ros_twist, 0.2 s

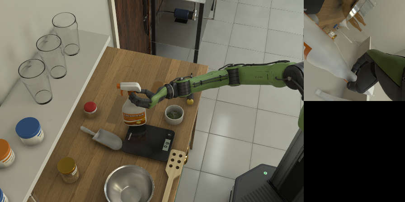R 646 -502 252, 72 -66 21, 67 74 2, 24, tips 17 26 124, 22 64 126, 4 67 125, -12 62 121. Camera 1021 370 1434, -29 -54 -79, -87 49 -1

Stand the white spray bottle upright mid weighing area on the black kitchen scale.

twist: {linear: {x: 0.005, y: 0.176, z: -0.006}, angular: {x: -0.03, y: -0.07, z: 0.16}}
gripper: {position: 0.009}
thumb: {thumb_x: 0.000, thumb_y: 0.000, thumb_z: 0.000}
index: {index_x: 0.000, index_y: 0.000, index_z: 0.000}
middle: {middle_x: 0.000, middle_y: 0.000, middle_z: 0.000}
ring: {ring_x: 0.000, ring_y: 0.000, ring_z: 0.000}
